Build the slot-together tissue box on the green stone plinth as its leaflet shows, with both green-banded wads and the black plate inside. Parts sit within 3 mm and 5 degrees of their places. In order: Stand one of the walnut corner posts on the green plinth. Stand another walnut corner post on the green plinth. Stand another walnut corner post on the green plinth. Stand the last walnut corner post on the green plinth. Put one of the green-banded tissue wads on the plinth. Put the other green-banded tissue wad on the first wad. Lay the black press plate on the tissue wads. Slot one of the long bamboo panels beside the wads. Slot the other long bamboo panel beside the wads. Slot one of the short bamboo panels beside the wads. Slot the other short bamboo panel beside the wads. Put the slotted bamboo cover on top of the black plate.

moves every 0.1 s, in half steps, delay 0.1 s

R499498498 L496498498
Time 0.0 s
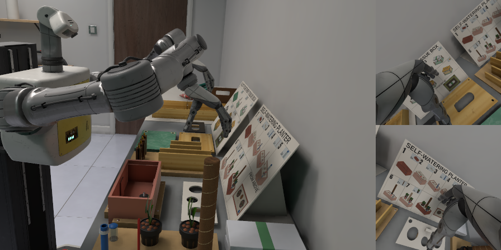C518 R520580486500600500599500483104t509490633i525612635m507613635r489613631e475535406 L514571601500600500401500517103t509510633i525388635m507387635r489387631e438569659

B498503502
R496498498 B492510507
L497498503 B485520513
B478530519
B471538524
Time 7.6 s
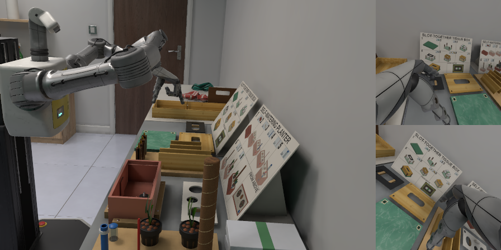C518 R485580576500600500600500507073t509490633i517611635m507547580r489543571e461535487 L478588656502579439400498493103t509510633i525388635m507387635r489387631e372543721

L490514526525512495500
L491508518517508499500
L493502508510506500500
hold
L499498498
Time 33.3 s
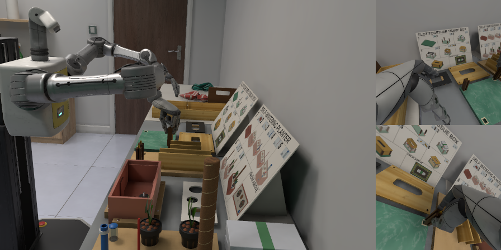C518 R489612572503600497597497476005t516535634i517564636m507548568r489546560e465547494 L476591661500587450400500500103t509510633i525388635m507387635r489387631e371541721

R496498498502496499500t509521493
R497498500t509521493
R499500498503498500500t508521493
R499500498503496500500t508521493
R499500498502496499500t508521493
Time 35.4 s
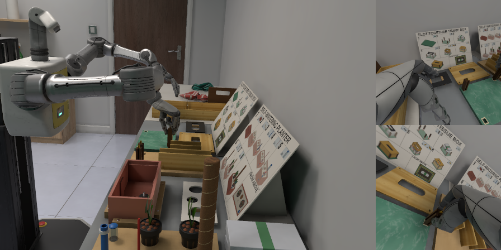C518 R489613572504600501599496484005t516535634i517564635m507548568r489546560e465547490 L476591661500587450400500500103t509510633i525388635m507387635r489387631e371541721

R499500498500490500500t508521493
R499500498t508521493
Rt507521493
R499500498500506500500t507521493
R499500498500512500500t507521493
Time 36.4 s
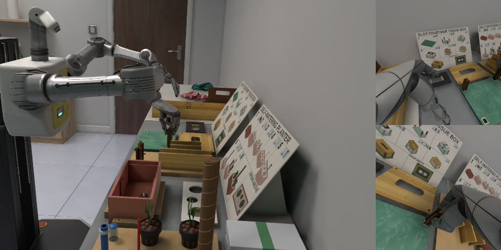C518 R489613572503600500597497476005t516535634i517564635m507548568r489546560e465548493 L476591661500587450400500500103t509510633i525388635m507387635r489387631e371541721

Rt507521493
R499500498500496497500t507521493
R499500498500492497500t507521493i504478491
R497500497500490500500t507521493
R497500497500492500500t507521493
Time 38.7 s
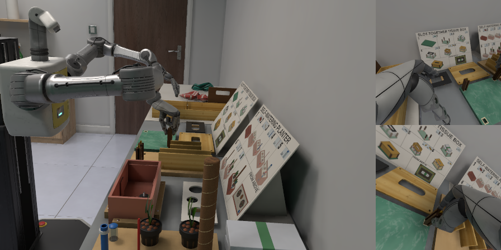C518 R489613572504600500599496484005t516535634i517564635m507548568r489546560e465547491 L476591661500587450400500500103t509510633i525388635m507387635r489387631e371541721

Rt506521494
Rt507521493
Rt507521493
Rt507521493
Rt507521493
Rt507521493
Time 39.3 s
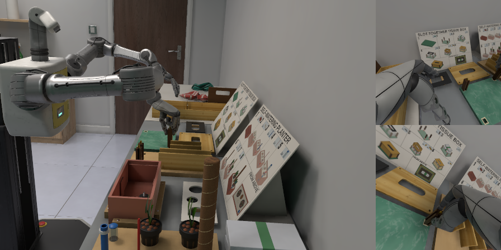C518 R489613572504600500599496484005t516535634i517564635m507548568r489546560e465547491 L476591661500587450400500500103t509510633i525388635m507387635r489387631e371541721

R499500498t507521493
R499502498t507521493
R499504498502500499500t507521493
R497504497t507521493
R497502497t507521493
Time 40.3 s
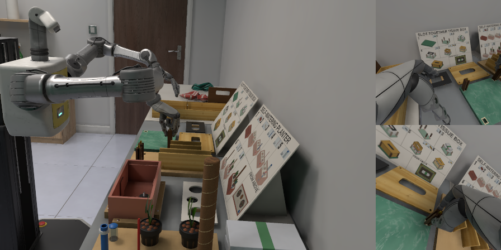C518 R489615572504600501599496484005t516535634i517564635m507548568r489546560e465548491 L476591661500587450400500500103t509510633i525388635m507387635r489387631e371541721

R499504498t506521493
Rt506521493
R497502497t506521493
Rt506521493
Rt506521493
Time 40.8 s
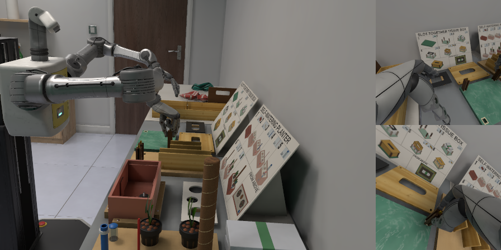C518 R489616572504600501599496484005t516535634i517564635m507548568r489546560e465549491 L476591661500587450400500500103t509510633i525388635m507387635r489387631e371541721

R500500500t506521493
Rt506521493
R497498500t506521493
R497496497t506521493
R498498494t506521493
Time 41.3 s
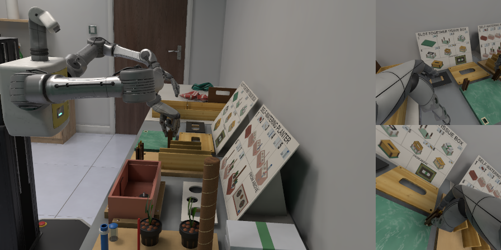C518 R489616572504600501599496484005t516535634i517564635m507548568r489546560e465549491 L476591661500587450400500500103t509510633i525388635m507387635r489387631e371542721

Rt506521493
R497502497t506521493
R499504498t506521493
R499504498t506521493
R499506498t506521493
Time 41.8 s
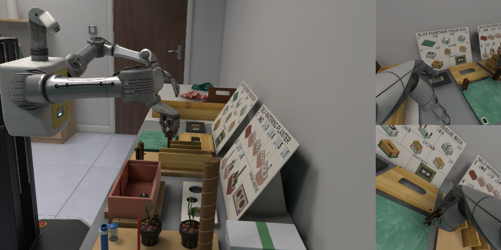C518 R489616572505600501599496484005t516535634i517564635m507548568r489546560e465549490 L476591661500587450400500500103t509510633i525388635m507387635r489387631e371541721

Rt506521493
Rt506521493
Rt506521493
Rt506521493
R497504497t506521493
R497502497500500503500t506521493
Rt506521493
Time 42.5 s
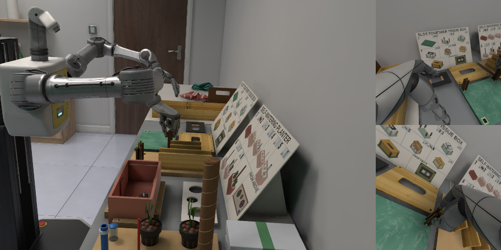C518 R489616572504600501599496484005t516535634i517564635m507548568r489546560e465549490 L476591661500587450400500500103t509510633i525388635m507387635r489387631e371542721

R499504498t506521493
R497504500t506521493
R496502501t506521493
R493500501t506521493
Rt506521493
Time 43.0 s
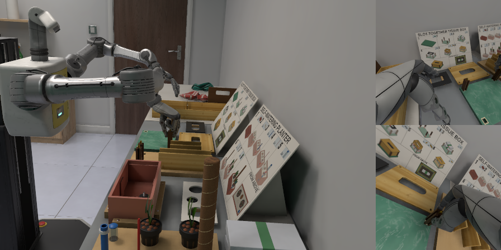C518 R489616572503600501599497484005t516535634i517564635m507548568r489546560e465549490 L476591661500587450400500500103t509510633i525388635m507387635r489387631e371541721

R497498503t506521493
Rt506521493
Rt506521493
R498496501t506521493
R500496500t506521493
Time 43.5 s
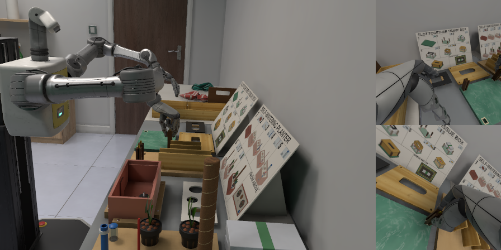C518 R489615573503600501599497484005t516535634i517564635m507548568r489546560e465549491 L476591661500587450400500500103t509510633i525388635m507387635r489387631e371541721

R500500500t506521493
R499502498t506521493
R499504498t506521493
Rt506521493
R497504497t506521493
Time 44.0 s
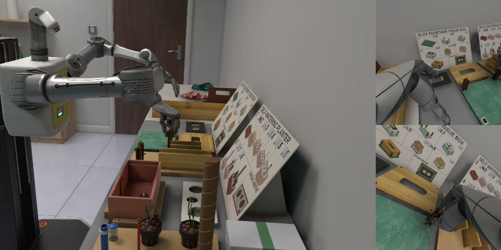C518 R489616573503600501599497484005t516535634i517564635m507548568r489546560e465549491 L476591661500587450400500500103t509510633i525388635m507387635r489387631e371541721

R497502497t506521493
R500500497t506521493
Rt506521493
R502500496t506521493
R501498494t506521493
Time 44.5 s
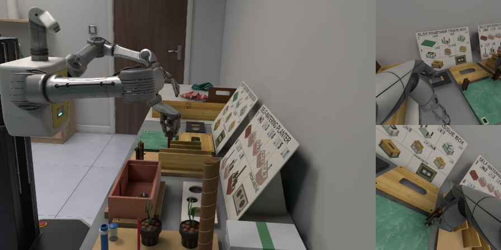C518 R489616573503600501599497484005t516535634i517564635m507548568r489546560e465549491 L476591661500587450400500500103t509510633i525388635m507387635r489387631e371542721

R499498493t506521493
R497500497t506521493
R499502498t506521493
R499504498t506521493
Rt506521493
R499504498t506521493
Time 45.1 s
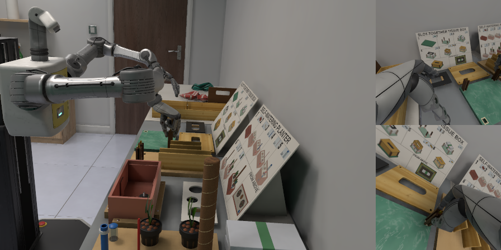C518 R489616572503600501599497484005t516535634i517564635m507548568r489546560e465549490 L476591661500587450400500500103t509510633i525388635m507387635r489387631e371541721

Rt506521493
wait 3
R499502498
R497500497
hold
hold
R497502497
hold
R499504498
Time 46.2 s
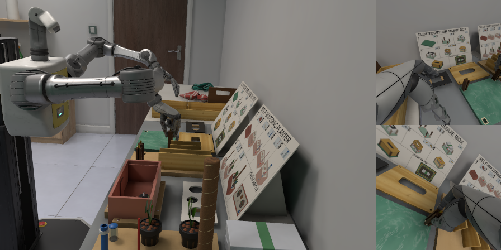C518 R489616572503600501599497484005t516535634i517564635m507548568r489546560e465549490 L476591661500587450400500500103t509510633i525388635m507387635r489387631e371541721

hold
R495500497
hold
R497502497
R499504498
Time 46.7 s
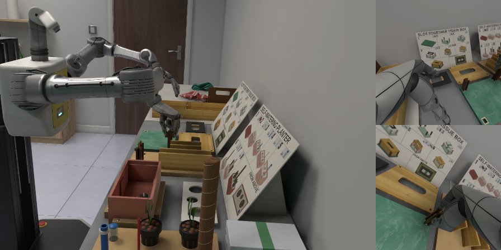C518 R489616572503600501599497484005t516535634i517564635m507548568r489546560e465549490 L476591661500587450400500500103t509510633i525388635m507387635r489387631e371542721

hold
hold
R494504499
R494502499
R496502498
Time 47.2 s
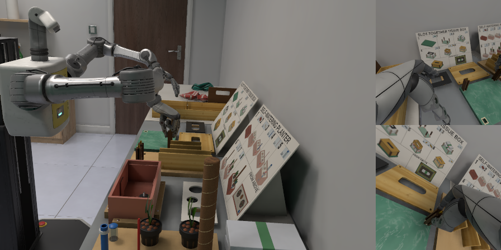C518 R489616572503600501599497484005t516535634i517564635m507548568r489546560e465549490 L476591661500587450400500500103t509510633i525388635m507387635r489387631e371541721

R499502498
hold
R497504497
R496504498
R493500501
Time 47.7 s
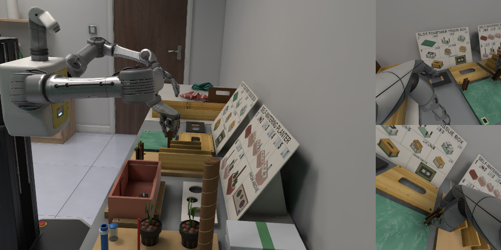C518 R489616572503600501599497484005t516535634i517564635m507548568r489546560e465549490 L476591661500587450400500500103t509510633i525388635m507387635r489387631e371541721

R497500500
hold
R499502498
R497504497
hold
R497504500
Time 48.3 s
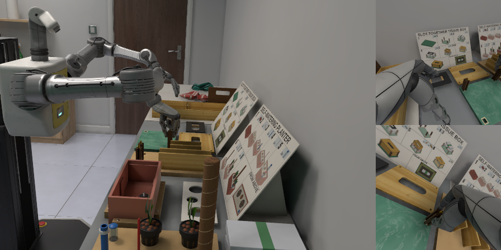C518 R489616572503600501599497484005t516535634i517564635m507548568r489546560e465549490 L476591661500587450400500500103t509510633i525388635m507387635r489387631e371541721

R495502504
R493502503
R494500502
R495498504
R497500500
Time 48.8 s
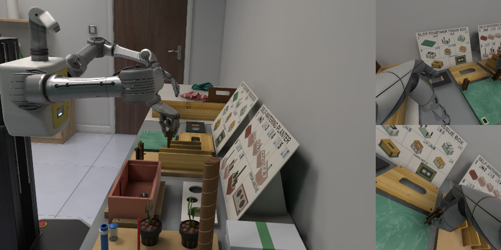C518 R488616573503600501599497484005t516535634i517564635m507548568r489546560e465549491 L476591661500587450400500500103t509510633i525388635m507387635r489387631e371542721

R499502498
hold
R499504498
hold
R497504500
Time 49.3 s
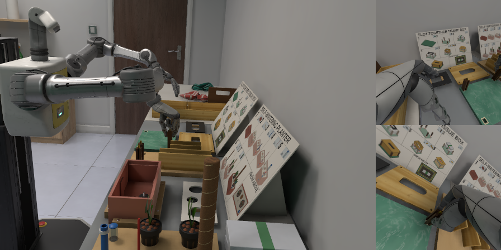C518 R489616573504600501599497484005t516535634i517564635m507548568r489546560e465549491 L476591661500587450400500500103t509510633i525388635m507387635r489387631e371541721

R497500503
hold
R500500500
R499498498
R497500500
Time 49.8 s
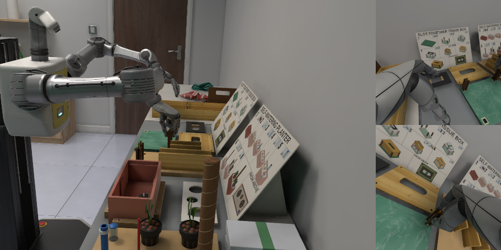C518 R489616573503600501599497484005t516535634i517564635m507548568r489546560e465549491 L476591661500587450400500500103t509510633i525388635m507387635r489387631e371541721

hold
R499502498
hold
R499504498
hold
R502500499
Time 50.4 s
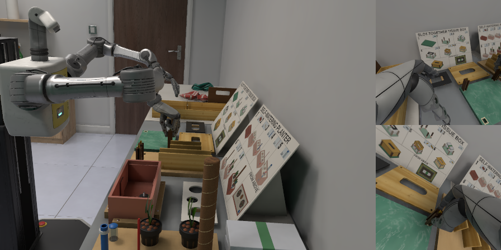C518 R489616573503600501599497484005t516535634i517564635m507548568r489546560e465549491 L476591661500587450400500500103t509510633i525388635m507387635r489387631e371541721

R503500497
R500500497
R501496494
R501498494
hold
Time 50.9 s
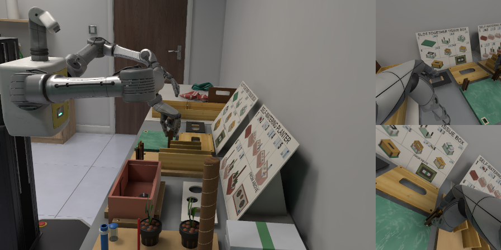C518 R490615573503600501599497484005t516535634i517564635m507548568r489546560e465548491 L476591661500587450400500500103t509510633i525388635m507387635r489387631e371542721

R499496496t505518494i503481493
Rt505518494
R500500497t505518494
R500504497t505518494
R499504498
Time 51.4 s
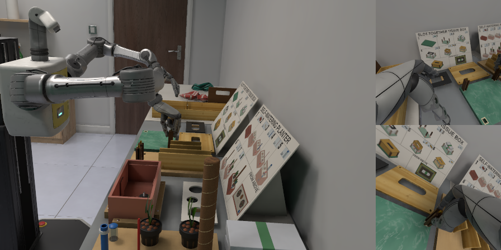C518 R490616572503600501599497484005t516535634i517564636m507548568r489546560e465548490 L476591661500587450400500500103t509510633i525388635m507387635r489387631e371541721

R499504498t504519494i503479492
R499504498t505521493i504477491
R497504497t505521493i504478491
Rt505521493
R499504498t505521493i500477490
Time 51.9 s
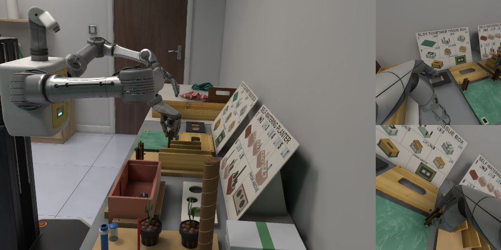C518 R490616572503600501599497484005t516535634i520564636m507548568r489546560e465549490 L476591661500587450400500500103t509510633i525388635m507387635r489387631e371541721

hold
Rt505522493i503479491
hold
R497504497500498500500
R497504497501498502500
R499502498501498502500
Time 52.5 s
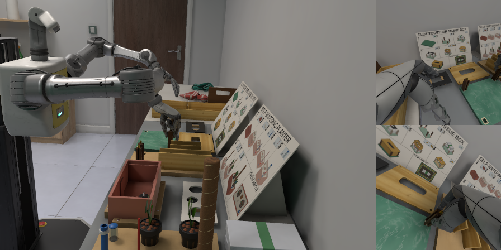C518 R489616572503600501599498485005t516534634i517563635m507548568r489546560e465549490 L476591661500587450400500500103t509510633i525388635m507387635r489387631e371542721

R500500500
R499498498
R497500497
R496498495
R495496494
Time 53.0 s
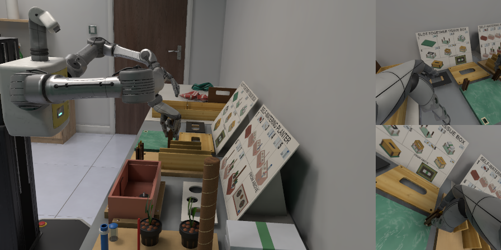C518 R490616572502600501599498485005t516534634i517563635m507548568r489546560e465549489 L476591661500587450400500500103t509510633i525388635m507387635r489387631e371542721

R496498495
R499502498
hold
R499504498
R497504497
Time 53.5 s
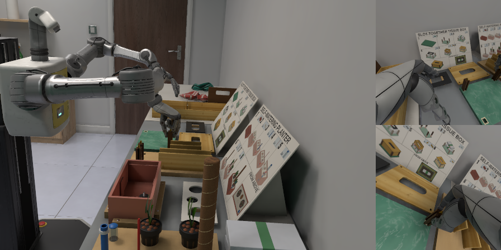C518 R489616572502600501599498485005t516534634i517564635m507548568r489546560e465549489 L476591661500587450400500500103t509510633i525388635m507387635r489387631e371541721

hold
R499504498
hold
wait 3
R496502498
R495500497
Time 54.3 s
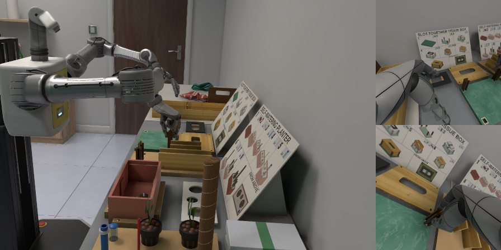C518 R489616572502600501599498485005t516534634i517564635m507548568r489546560e465549489 L476591661500587450400500500103t509510633i525388635m507387635r489387631e371542721

hold
R497502497
hold
R497504497
hold
R496502498
R493500498
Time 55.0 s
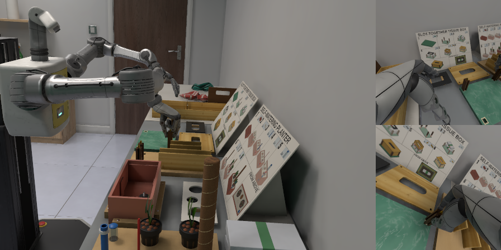C518 R489616572502600501599498485005t516534634i517564635m507548568r489546560e465549489 L476591661500587450400500500103t509510633i525388635m507387635r489387631e371541721

R492500496
R493500498
R494498499
R497500500
R499502498
hold
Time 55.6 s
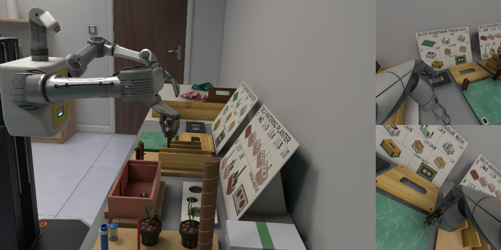C518 R489616572503600501599498485005t516535634i517564635m507548568r489546560e465549489 L476591661500587450400500500103t509510633i525388635m507387635r489387631e371541721

R497504500
R496506498
hold
R494502499
R493500501
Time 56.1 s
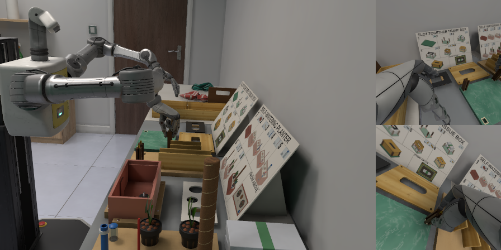C518 R489616572503600501599498485005t516535634i517564635m507548568r489546560e465549489 L476591661500587450400500500103t509510633i525388635m507387635r489387631e371541721

R497502500
hold
hold
R496504498
R499506498
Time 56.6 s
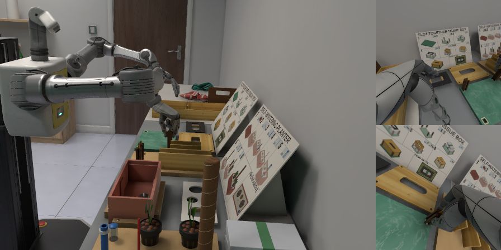C518 R489616572503600501599498485005t516535634i517564635m507548568r489546560e465549489 L476591661500587450400500500103t509510633i525388635m507387635r489387631e371541721

R496502501
R494502502
hold
hold
R499498498500500500500
hold
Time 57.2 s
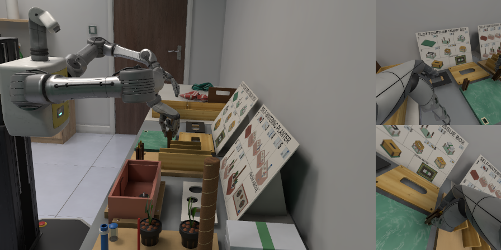C518 R489616572503600501599498485005t516535634i517564635m507548568r489546560e465549490 L476591661500587450400500500103t509510633i525388635m507387635r489387631e371541721

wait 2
Rt503522493
Rt502512496i502488496
Rt500501500i500499500
Rt500499500i500501500
hold
Ri500500499
Rt500499500i500501500
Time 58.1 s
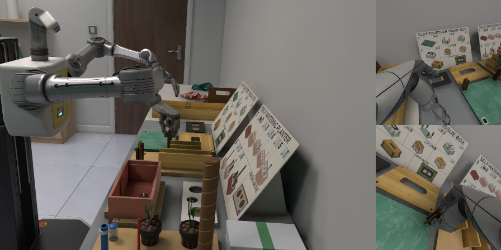C518 R489616572503600501599498485009t516532635i517566635m507548568r489546560e465549490 L476591661500587450400500500103t509510633i525388635m507387635r489387631e371541721

Rt499496500i499504500
Rt499494499i499507500m500498504r500498505
Rt499496499m500499508r500499506
Rt500499500i500503500m500499508r500499506
Rm500500503r500499506
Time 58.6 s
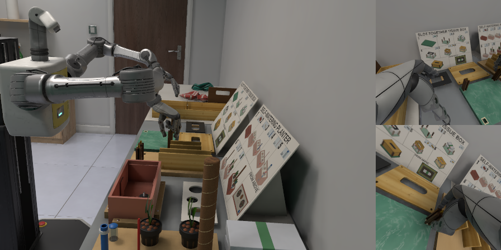C518 R489616572503600501599498485017t515527634i516574635m507547575r489545566e465549490 L476591661500587450400500500103t509510633i525388635m507387635r489387631e371541721

Rm500500502
Rm500500502r500499503
hold
Rm500500502
Rm500500502
hold
R496490498m500501502
R496474498
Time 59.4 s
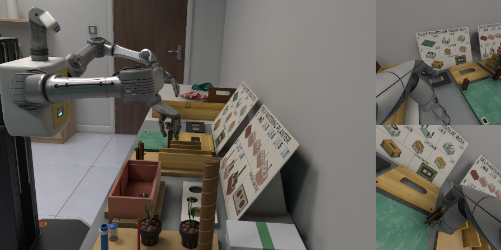C518 R489616572503600501599498485016t515528635i516574635m507546579r489543571e465549490 L476591661500587450400500500103t509510633i525388635m507387635r489387631e371541721

R496456498
R497444500
R496442495
R493448488
R483456475500498503500
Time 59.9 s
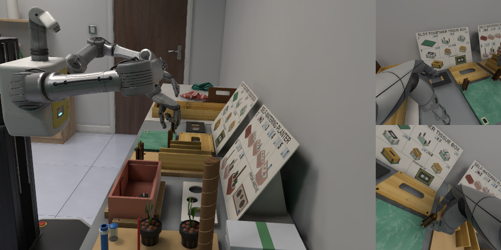C518 R488605572503600501599497485016t515528635i516574635m507547580r489543571e463542489 L476591661500587450400500500103t509510633i525388635m507387635r489387631e371541721

R469468453500496503500
R457484432498494501500
R448498416498494501500
R441508408500494503500
R439514405500492503500
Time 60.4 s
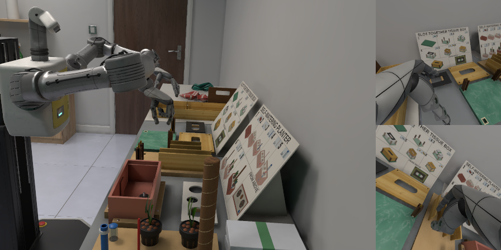C518 R479598559502600501599498489016t515528635i516574635m507547580r489543571e457537475 L476591661500587450400500500103t509510633i525388635m507387635r489387631e371541721

R441518411498492504500
R446518418498494504500
R455514431497496503500
R466512448498496501500
R479508468
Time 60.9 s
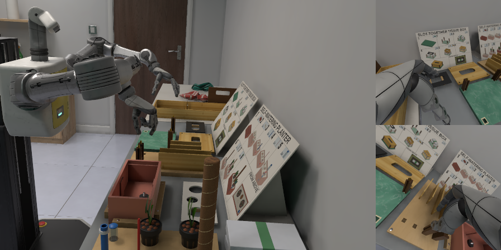C518 R465602537500600500600500495016t515528635i516574635m507547580r489543571e444538452 L476591661500587450400500500103t509510633i525388635m507387635r489387631e371542721

R489502483
hold
R499500498498500501500
hold
R499506498
